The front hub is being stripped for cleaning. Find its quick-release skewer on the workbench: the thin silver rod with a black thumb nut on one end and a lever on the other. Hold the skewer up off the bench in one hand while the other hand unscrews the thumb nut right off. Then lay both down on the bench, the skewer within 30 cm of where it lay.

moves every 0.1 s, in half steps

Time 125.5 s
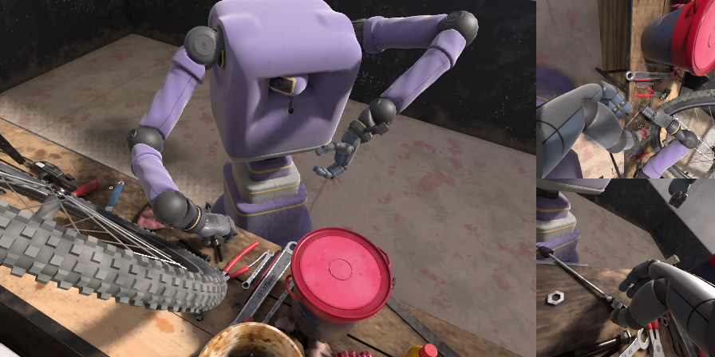C545 R481679373500600500595500531032t517516606i526563607m507563607e426646427 L543634404405500468491404525034t517485605i526435606m507435606e628572468

R500508504500502500500
R501510503
R501510503
R501508503
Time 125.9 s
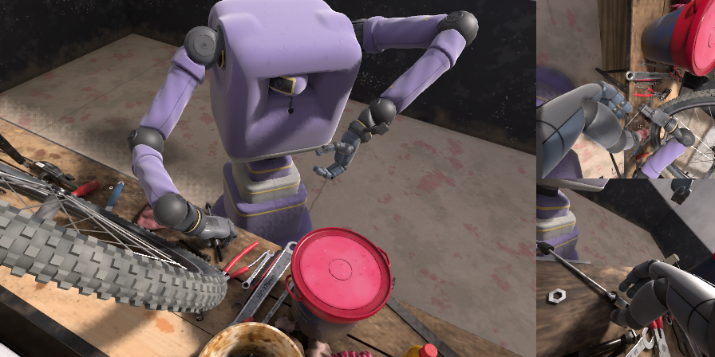C545 R480681373500600500595500530032t517516606i526563607m507563607e427647427 L543634404405500468491404525034t517485605i526435606m507435606e628572468

R501508503
R501508503
R501506503
R499506502
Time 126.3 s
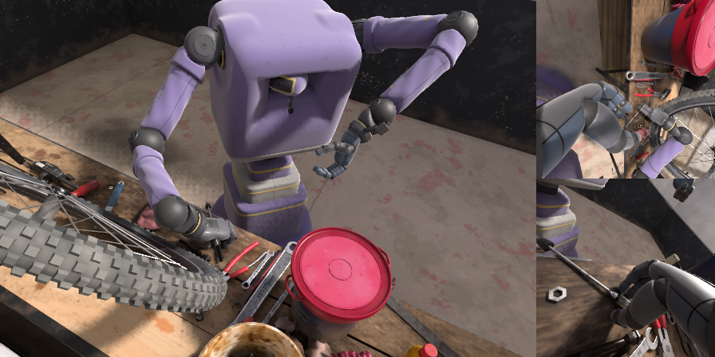C545 R481683373501600500595499530032t517516606i526563607m507563607e427648428 L543634404405500468491404525034t517485605i526435606m507435606e628572468

R501496503
Rt500501500
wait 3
R499498502
Rt500506500i500495500m500495500
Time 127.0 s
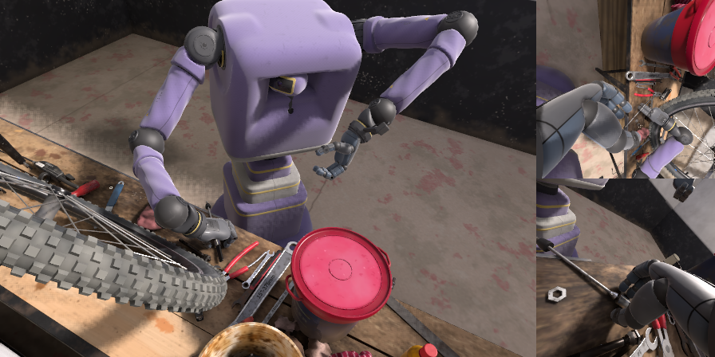C545 R481683373500600500595500530031t517517606i526563607m507563607e427648428 L543634404405500468491404525034t517485605i526435606m507435606e628572468

hold
R499500502t500506500i500495500m500495500
Rt500505500i500495500m500495500
Rt500505500i500495500m500495500
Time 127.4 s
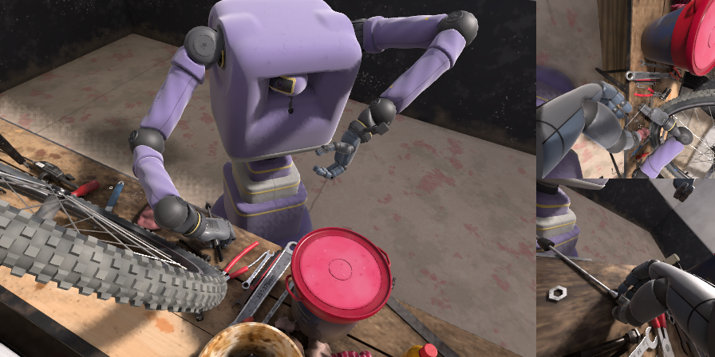C545 R480683373500600500595500530020t517522606i526558607m507558607e427648428 L543634404405500468491404525034t517485605i526435606m507435606e628572468

Rt500506499i500495500m500495500
Rt500507499i500495500m500495500
Rt500507499i500495500m500495500
Rt500507498i500496498m500498499
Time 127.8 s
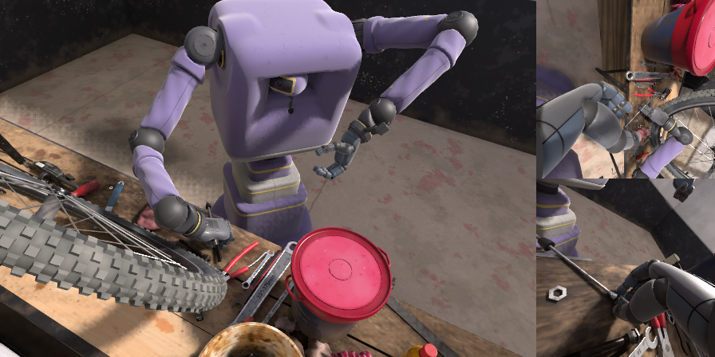C545 R481683373500600500595500530013t517525606i526553607m507553607e427648428 L543634404405500468491404525034t517485605i526435606m507435606e628572467

R500498504t502521493i500487494m500493497
R500494504t504533484i500479488m500488494
R499484502t505536481i500476486m500486494
R499476502t505536481i500475486
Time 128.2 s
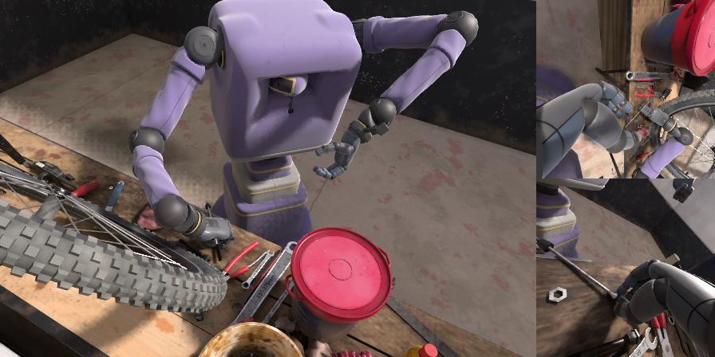C545 R480682373500600500595500530010t517527605i526553606m507553607e427647428 L543634404405500468491404525034t517485605i526435606m507435606e628572468

R501482503m500485493
R501490503
hold
hold
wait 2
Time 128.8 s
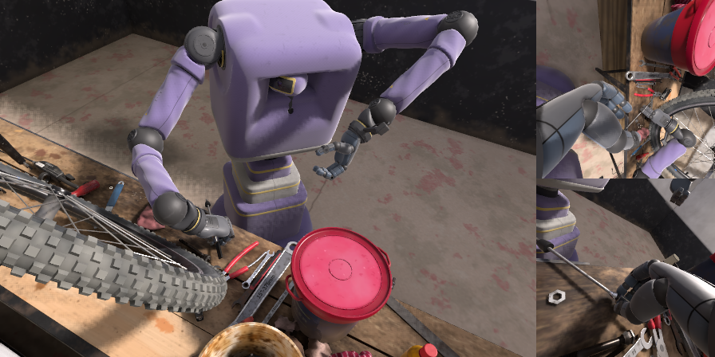C545 R480680373500600500595500530010t517527605i526553607m507553607e426647427 L543634404405500468491404525034t517485605i526435606m507435606e628572468

R503470503
R504442506
R505434510498506499500
R508442514498512499500
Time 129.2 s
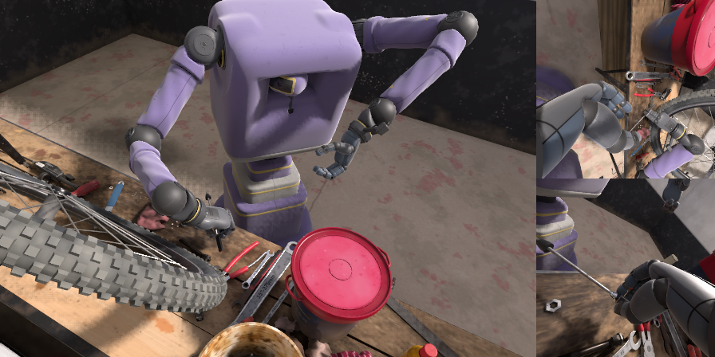C545 R481671374501600499596500529010t517527605i526553607m507553607e425644426 L543634404405500468491404525034t517485605i526435606m507435606e628572468

R512454518500520496500
R516462519500530494500
R515468521500534494500
R514468520500536494500
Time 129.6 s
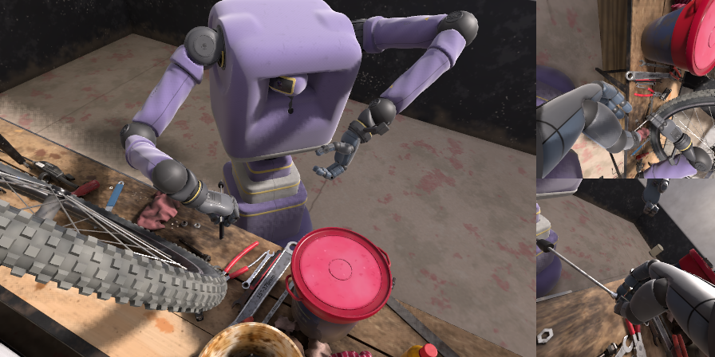C545 R484663378504600499599496509010t517527605i526553607m507553607e421645430 L543634404405500468491404525034t517485605i526435606m507435606e628572468

R510468519500538494500
R508470518500536494500
R505470519498536493500
R504468519498536493500
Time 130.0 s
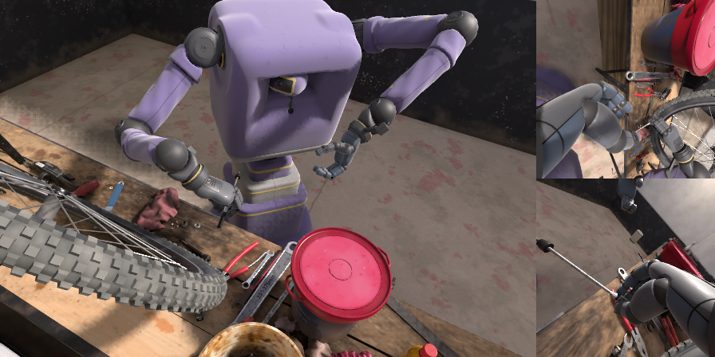C545 R486658381508600498599492485010t517527605i526553607m507553607e415645435 L543634404405500468491404525034t517485605i526435606m507435606e628572468

R500468517500536494500
R498468516500536494500
R497468518500536494500
R493468517500536494500
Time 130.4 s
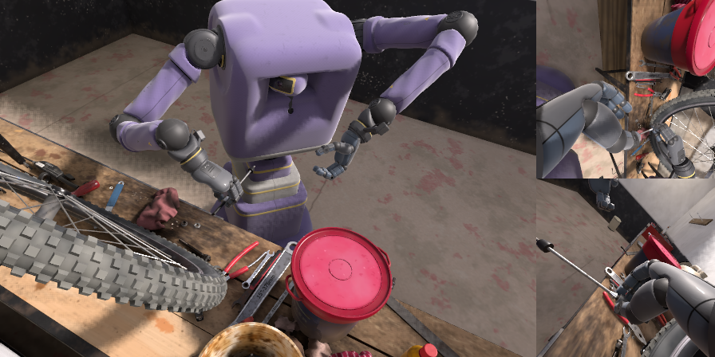C545 R485651384512599494589487456010t517527605i526553607m507553607e411645439 L543634404405500468491404525034t517485605i526435606m507435606e628572468

R491468518498536493500
R486468518498538493500
R484468519500538494500
R484468519500536494500
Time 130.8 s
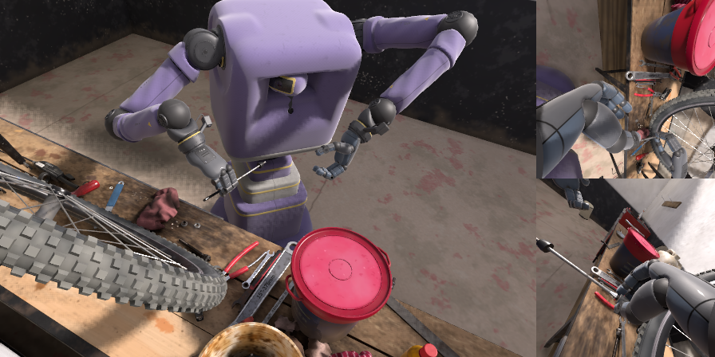C545 R482644388514598490572483433010t517527605i526553607m507553607e406644443 L543634404405500468491404525034t517485605i526435606m507435606e628572467

R490468515500536496500
R500468511500536496500
R519468501501536498500
R537468493500536500500
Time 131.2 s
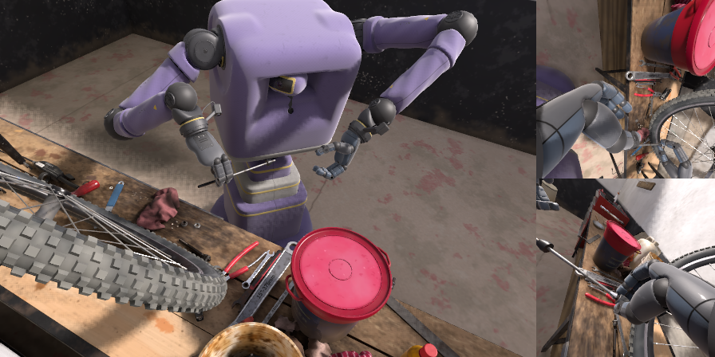C545 R482639389515598487554481418010t517527605i526553607m507553607e408643440 L543634404405500468491404525034t517485605i526435606m507435606e628572467

R547464488500536500500
R547466490500534500500
R529478496498522499500
R510490502
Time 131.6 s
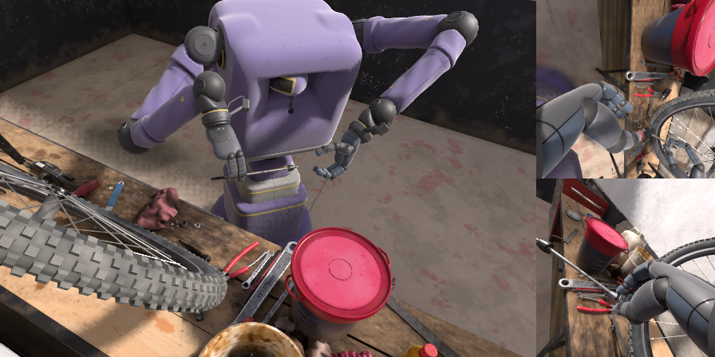C545 R491632387510598483531481407010t517528605i526553607m507553607e421642427 L543634404405500468491404525034t517485605i526435606m507435606e627572467

hold
hold
L494498500487500495500i500501500m500501500
L484498496473500492500t500492499i500505499m500503499
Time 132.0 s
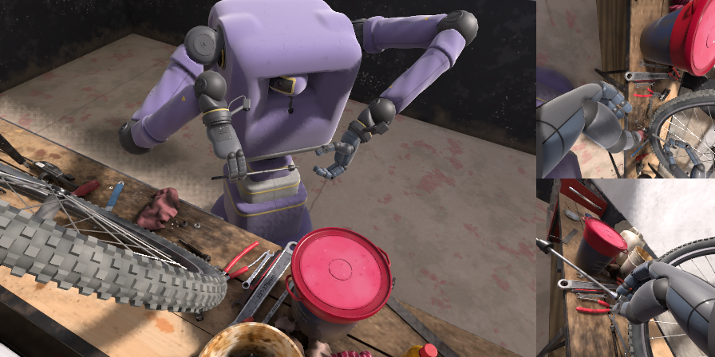C545 R491632387511598483531480407010t517527605i526553607m507553607e421642427 L542634404405500467490405529034t517485605i526435606m507435606e627572467

L481498495468500490500t500497500i500503500m500503500
L481498495468500490500t501489498i500507498m500504499
L482496495468500490500t500502501i500499501m500499501
L482498495468500490500t500492499i500506499m500502500
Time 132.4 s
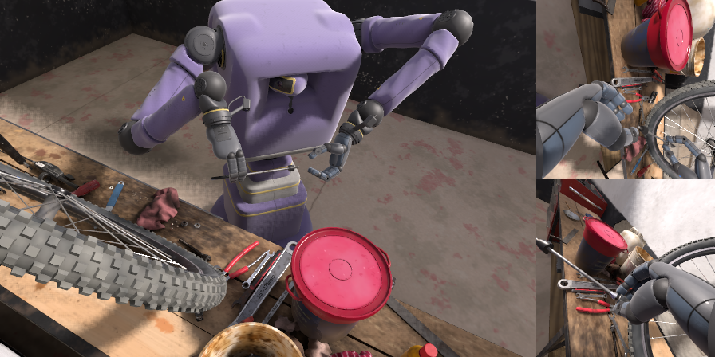C545 R491632387511598483531480407010t517527605i526553607m507553607e421642427 L538634402405500467483415551023t517477604i526439606m507439606e621570464

L482498495468500490500t499504501i500499501m500499501
L481498495468500490500
L482498495468500490500e479512481
L481498495469500490500e490526481
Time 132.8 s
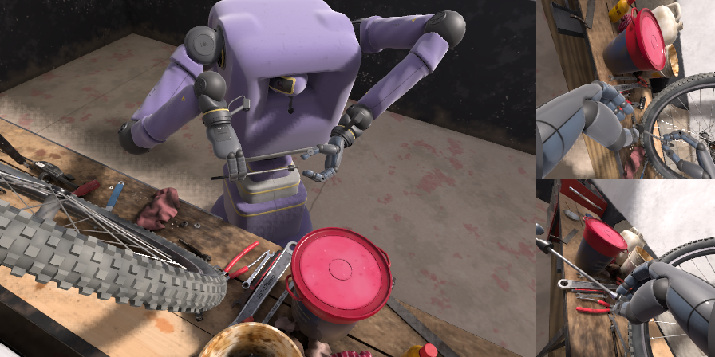C545 R491632387511598483531480407010t517527605i526553607m507553607e421642427 L535634401405500468477430567025t517480605i526439606m507439606e615571460

L479498494471500491500e492528482
L479498494475500492500e492532482
Re506504496 L475498492479500494500e489532483
R501496503 L474496494482500495500e489528483
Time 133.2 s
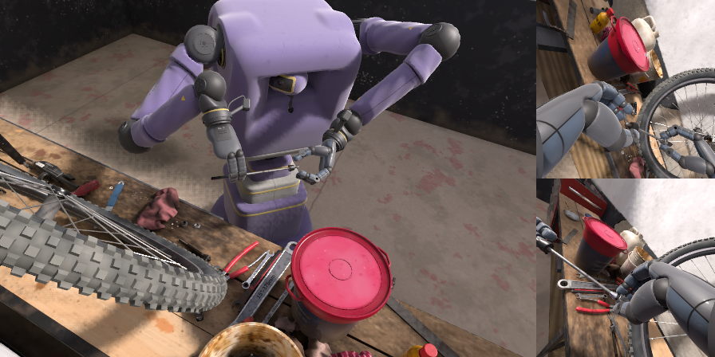C545 R491632387511598483531480407010t517528605i526553607m507553607e421642427 L529634398405499468473448581027t516481605i526438607m507438607e613577456

L484500498491500496500e497524490
Le501506498
hold
hold
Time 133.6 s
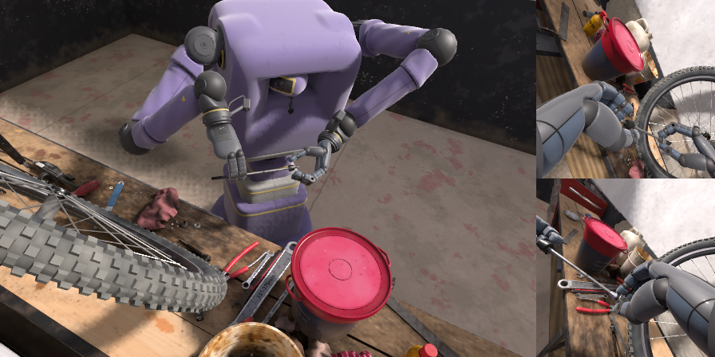C545 R491632387511598483531480407010t517527605i526553607m507553607e422642427 L527634398405499468472452583027t516481605i526438607m507438607e612579455

hold
Rt505534482i500475485
Lt500495500i500505500m500505500
L499498504e504508500
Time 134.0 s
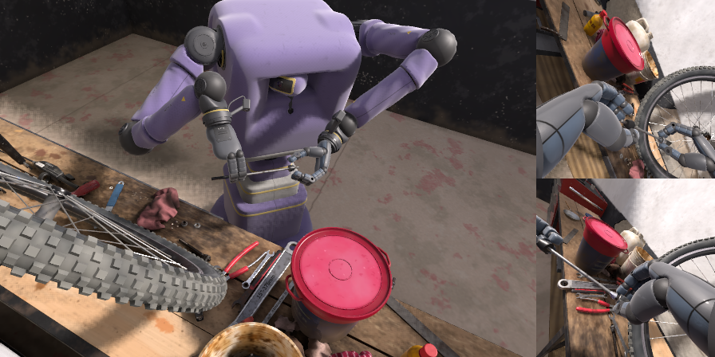C545 R491632387511598483531481407010t517527605i526553607m507553607e422642427 L527634398405499468472452583023t516479605i526441607m507441607e612579455

L498498506i500505500m500505500e511514500
L500498504502500501500t500496500i500505500m500505500e513516501
L501500503504500501500i500505500m500505500e514518501
L501494503504498501500t500497500i500505500m500505500e510512502
